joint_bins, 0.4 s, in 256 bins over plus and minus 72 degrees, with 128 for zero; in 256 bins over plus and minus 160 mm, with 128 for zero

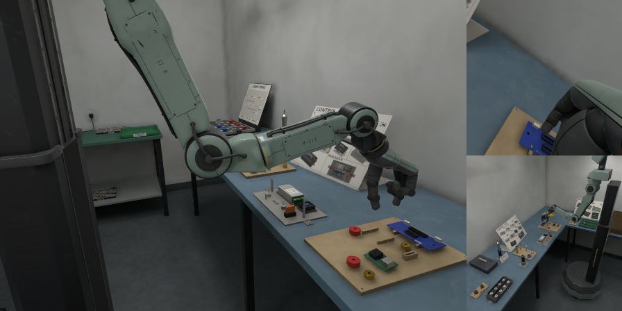R joints 8 15 91 6 -69 -10, 676 -48 903, 0 1 -100, 100 2 0, 26, tips 19 25 149, 19 88 151, 8 52 90, -14 49 80. Torso joints 749. Base. Camera 121 -662 1255, 22 93 -27, 97 -25 -5

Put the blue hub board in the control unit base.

137 143 103 137 135 112 59 128 128 128 128 128 128 128 128 128 128 128 128 128 128 128 128
